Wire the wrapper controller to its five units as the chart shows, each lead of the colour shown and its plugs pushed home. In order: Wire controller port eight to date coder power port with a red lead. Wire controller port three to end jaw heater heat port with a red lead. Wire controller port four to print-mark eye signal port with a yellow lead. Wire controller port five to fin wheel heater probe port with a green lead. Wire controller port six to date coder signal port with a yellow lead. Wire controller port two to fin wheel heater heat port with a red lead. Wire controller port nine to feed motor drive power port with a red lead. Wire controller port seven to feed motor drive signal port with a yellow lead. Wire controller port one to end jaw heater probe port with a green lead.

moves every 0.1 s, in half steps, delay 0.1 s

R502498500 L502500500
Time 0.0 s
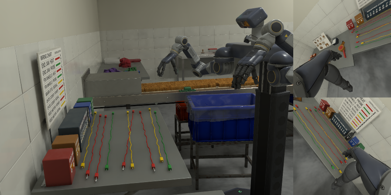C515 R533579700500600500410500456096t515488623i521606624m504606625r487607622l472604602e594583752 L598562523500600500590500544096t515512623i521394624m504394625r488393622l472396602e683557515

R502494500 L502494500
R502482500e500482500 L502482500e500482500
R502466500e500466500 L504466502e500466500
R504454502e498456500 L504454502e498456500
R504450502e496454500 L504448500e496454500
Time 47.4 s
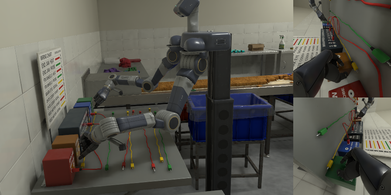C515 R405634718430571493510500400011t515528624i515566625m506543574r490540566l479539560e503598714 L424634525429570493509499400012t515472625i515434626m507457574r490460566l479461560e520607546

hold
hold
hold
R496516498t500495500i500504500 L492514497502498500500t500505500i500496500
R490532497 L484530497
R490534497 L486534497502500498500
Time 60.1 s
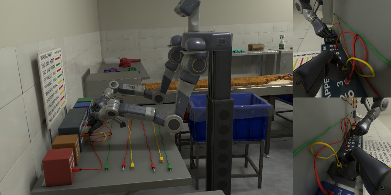C515 R411634657428569490513500401001t517536624i519559625m507545563r490543556l478542551e515615692 L418634594428569493510500400001t517465624i517442625m507455563r490457556l478458551e528617567

R482500502502492500500 L481500492500508500500
R474502502502490500500 L473500488500512502500
R474500500500502502500 L475502492500498502500
R478502498500516502500e506502501 L480502498500484502500
R484500501500510502500 L484502497500490502500
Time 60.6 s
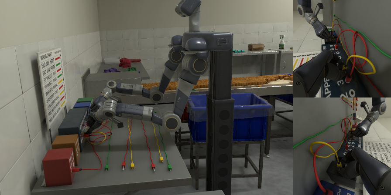C515 R410634657429570489516500401000t517537623i517559625m507545563r490543556l478542551e511612693 L416634593428569494508500400001t518464624i518442625m507455563r490457556l478458551e525615566

R484500505500498502500 L484502495500502502500
R484500505500496502500 L485502493500504502500
hold
hold
R490500503t500517494i502481493 L490500495t500480493i502520492
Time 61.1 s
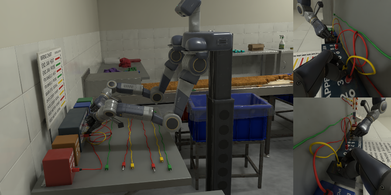C515 R410634657429570488516500401000t517537623i517559625m507545563r490543556l478542551e512613693 L416634593428569495507500400001t518464624i518442625m507455563r490457556l478458551e525615566

R496500502t500506498i501493498 L496500498t500493498i500507498
R500498502t500499500i500501500 L500500498t500501500i499499500
R502498502t500498500i500502500 L502500498t499502500i499498500
R502496500t500497500i500503500 L502498500t500503500i500497500
R504492500 L506492501t500504500i500497500
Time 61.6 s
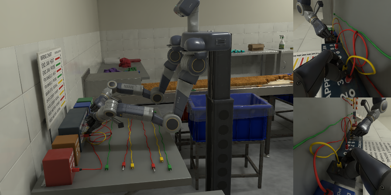C515 R410634657429569489515500401004t517535623i517562625m507545563r490543556l478542551e513613693 L416634593427569494508500400005t518467624i518439626m507455563r490457556l478458551e526616566

R516474505500504500500 L516474497500498500500t499504500i499496500m500501505r500502504l500501503
R527460510500512500500t499497500i499500500m500499504r500499502l500499501 L527462490500494500500t498503500i498497500m500501506r500501503
R527468514500522500500t499497501i499501500m500499507r500496503l501497503 L530468481500486500500t498502500m500500506r500502507l501502506
R520482520500530500500t499497501i499501500m500499507r500499505l501498505 L525482468500480500500m499500506r500500504l501501503
R516490524500536500500t499498501i499501500m500498504r500499504 L522490462500476500500t499501500i499500500m500500502r500500504
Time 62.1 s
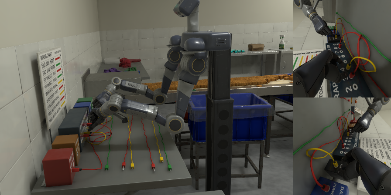C515 R414627660428569498503500400008t516530624i516564625m507544568r490540558l478539553e518615692 L421627590428568488516500401011t516471624i516435626m507456569r490459562l479460556e530617567

R514494525500538500500i499501500m500499503r500501505 L522494460500474498500m500500502r500500502l500500502
R514496523500536500500t499499500l500500502 L522496460500474498500m500500502r500500502
R514494523500536500500m499500502r500500503 L520494460500474500500
R514494525500538500500m499501502r500500502l500500502 L520494462500474500500m500500502r500501501l500500502
R514494525500538500500 L522496462500474500500r500501501
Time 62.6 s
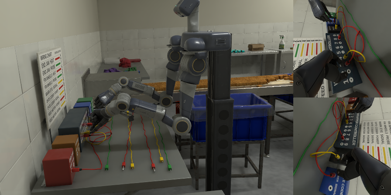C515 R417626667431569520471500404010t515529624i515565625m507542572r490541564l478539557e527619688 L426626579433569473537500407011t515472624i515435626m506456573r490459565l478461558e537620569

R514494525500538500500r500499501l501500502 L522496460500472500500m500500501r500501501
R514496527500538500500r500499501 L522496458500472500500
R514498527500536500500 L520496458500472500500
R515498530500538500500 L520498456500470500500
R515500533500538500500 L522502452500468500500
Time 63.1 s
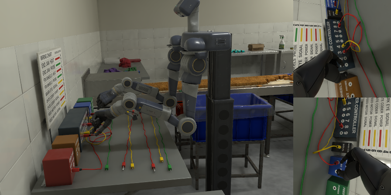C515 R422625677445570545436500423011t515528624i515566625m506543574r490540566l479539559e533621685 L433625566444569455562500422011t515472624i515435626m506456574r490460566l478461560e544621571

R515502535500538500500 L525504450500468500500
R515504537500538500500 L525504446500466500500
R517506538500536500500 L523506444500464500500
R516510540500534500500 L523510442500462498500
R516512542500532500500 L523512442500462498500
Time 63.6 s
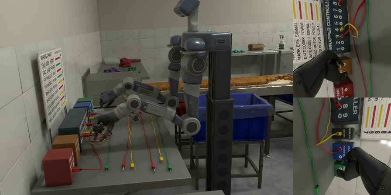C515 R426627688464570562413499450011t515528624i515566625m506543574r490540566l479539559e535621683 L439627550461570440584501446011t515472624i515435626m506456574r490460566l478461560e549622573

R518514542500528500500 L523514442500462500500
R518516542500526500500 L523516442500462500500
R516516544500524500500 L523516442500462500500
R516516544500524500500 L522516440500464500500
R518518542500524500500 L520518440500464500500
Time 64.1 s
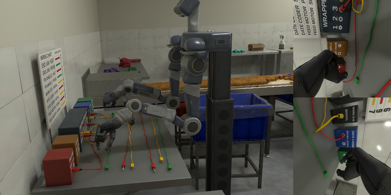C515 R431631700481570569403499474011t515528624i515566625m506543574r490540566l479539559e537622683 L446632533486571431598500480011t515472624i515435626m506456574r490460566l478461560e550622573

R516518540500522500500 L519518443500464500500
R513512531500516500500 L518512455500472500500
R510508521500512500500 L513508469500482498500
R507504513 L508504483500488498500
R503500506502502500500 L505500492
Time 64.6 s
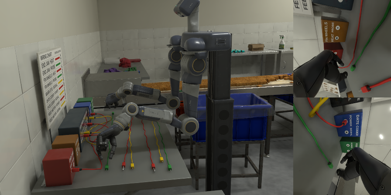C515 R435635708493571570400499491011t515528624i515566625m506543574r490540566l479539559e538622683 L451635520505571430600500506011t515472624i515435626m506456574r490460566l478461560e546622572

R502500502500502500500
hold
R502498500500500500500
hold
R502502500 L502502500
R502520498 L502520500500498502500
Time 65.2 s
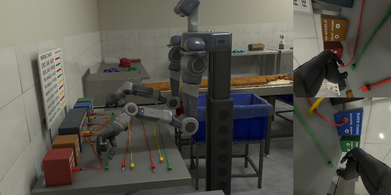C515 R435635709494570571400499492011t515528624i515566625m506543574r490540566l479539559e537622683 L451636520506571430600500507011t515472624i515435626m506456574r490460566l478461560e546622572

R502536498500500498500 L504536500498498502500
R502538500 L504538502
R502532500 L502530502
R502520500 L500520500
R502510500 L502510500
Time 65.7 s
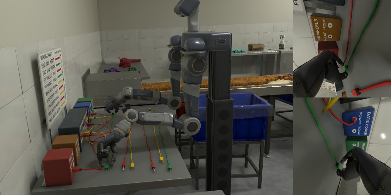C515 R435644709494570571400500492011t515528624i515566625m506543574r490540566l479539559e539622682 L451644520506570429600500508011t515472624i515435626m506456574r490460566l478461560e549622573

hold
L502500500
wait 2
Rt500504500i500496500 Lt499496500i500506500
Rt500505500i500495500 Lt499495500
Ri500495500 Lt500495500i501507500
Rt500504500i501495500 Lt500496500i501507500
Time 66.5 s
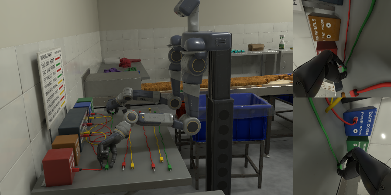C515 R435645709494570571400500492006t515531624i515563626m506543574r490540566l479539559e540622682 L451645520506570429600500508006t515469624i515439626m506456574r490460566l478461560e549622573

Rt500504500i501495500 Lt500498500i500502499
Rt499500500i500498500 Lt501495498i501507497
Rt500506498i501493498r500500499l500500499 Lt501489496i502512495m500500497r500500497l501500497
Rt501512496i502488495m500500497r500500497l500500498 Lt502484495i503517494
Rt502516494i503485494l501500497 Li503516494m500500497r500500497
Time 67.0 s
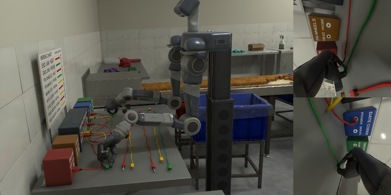C515 R435645709494570571400500492003t515533625i516559626m506543574r490540566l479539559e540622682 L451645520506570429600500508003t515467624i516443625m506456573r490460565l478461559e549622573

Ri502486494m500500497r500500497 Lm500500497r500500497l501499498
Rt502516495i502485495m500500497r500500497l501501497 Lm500500497r500500497l501499498
Rm500500497r500500497 Li502515494m500500497r500500497l500500498
Rm500500497r500500497l500500498 Lm500500497r500500497l500500498
Ri502484494m500500497r500500497l500500498
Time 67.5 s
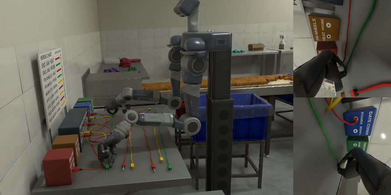C515 R435645709494570571400500492001t515535624i516558626m506544569r490540561l479540555e540622682 L451645520506570429600500508002t515467624i516443625m507456568r490460560l479460555e549622573

R500496500 L502494500m500500497r500499498l500499498
R500474498m500500497r500501498l500501498 L502474502500502500500
R501450492500496500500 L500452504500506500500m500500497r499499498l500499498
R501448470500486500500m500500497 L495446510500516500500
R499456448500478500500m500501498r499501499l500501499 L491450515500528500500
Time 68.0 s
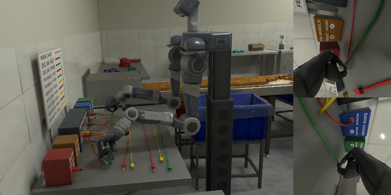C515 R435639708493570571400500490001t515535624i516558626m506544565r490541558l479540552e538622682 L451640520504570429600500506002t515467624i516443625m507456564r490459557l479459552e548622573

R496464431500472500500 L488462517500530500500m500499499r500498499
R495470421500466500500 L491472515500526500500
R495474417500464500500r500501499 L489476515500528500500
R495472419500464500500 L486474517500534500500
R495472419498464500500 L486472519502536500500
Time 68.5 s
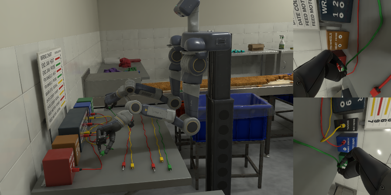C515 R433630689474570566407501463002t515535624i516558626m506545563r490542557l478541551e539622682 L447630525486570430598500479003t515467624i516443625m507455563r490457556l478459551e548622572

R495474421498464500500 L488474519500534500500
R495478419500464500500 L488478519500534500500
R497482419500466500500 L488482519500536500500
R497486419498466500500 L488486519500536502500
R497490421498464500500 L488490519500536500500
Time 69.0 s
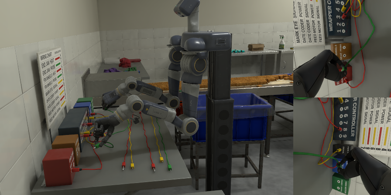C515 R430623665453570553425501434002t515535624i516558626m506545563r490542556l478541551e535621682 L442623531463570439585500448003t515467624i516443625m507455563r490457556l478459551e545621570

R497494423500464500500 L488494517500536500500
R497498421500464500500 L488498517500534500500
R499502422498464500500 L490502517500534500500
R499504424498464500500 L490504519500536500500
R499510424500464500500 L492508517500534500500
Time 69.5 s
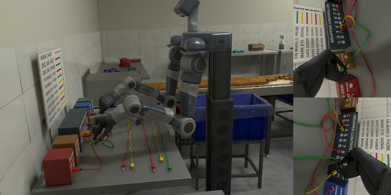C515 R428622642438571534452501412002t515535624i516558626m506545563r490542556l478541551e529620682 L438623536445570455563500422003t515467624i516443625m507455563r490457556l478459551e540620567

R499514422500464500500e471492505 L490510517502534500500
R501516422498464500500e467490505 L490512517502534500500
R499514426498464500500 L490514517500534500500
R499514424498464500500 L493512515500532500500
R499514426498464502500 L493512513500528500500
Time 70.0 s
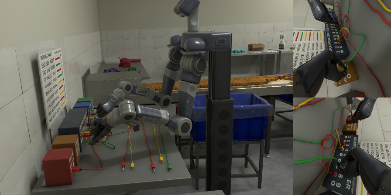C515 R427626619431571511485501401002t515535624i516558626m506545563r490542556l478541551e521618682 L434626542433570476534500406003t515467624i516443625m507455563r490457556l478459551e535618562

R496518437498470502500 L487518513500528500500
R490520451500478500500 L481522512500526500500
R482522472500486500500 L479524508500516500500
R481522492 L482524504500506500500
R488516501 L488516503
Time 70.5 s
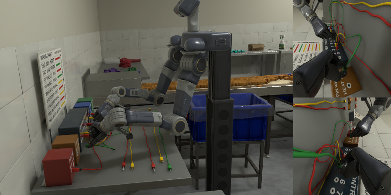C515 R424632603430571494510501400002t515535624i516558626m506545563r490542556l478541551e511614680 L429632545429570492511500401003t515467624i516443625m507455563r490457556l478459551e529615557

R496506502 L496504502
L500498500
hold
hold
hold
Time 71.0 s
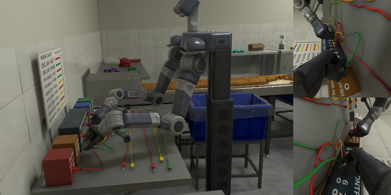C515 R422634602430571493510501401002t515535624i516558626m506545563r490542556l478541551e510613680 L427634545429570493510500401003t515467624i516443625m507455563r490457556l478459551e528614557

Rt503515495r500501500
L502498502
hold
hold
hold
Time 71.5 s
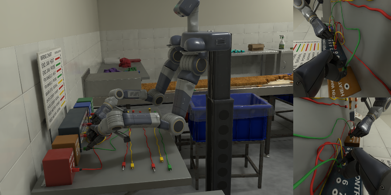C515 R422634602430571493510501401002t516535624i516558626m506545563r490543556l478541551e510613680 L427634545429570493510500401003t515467624i516444625m507455563r490457556l478459551e528614557

hold
hold
R502500502 L502498504
R502500504
hold
hold
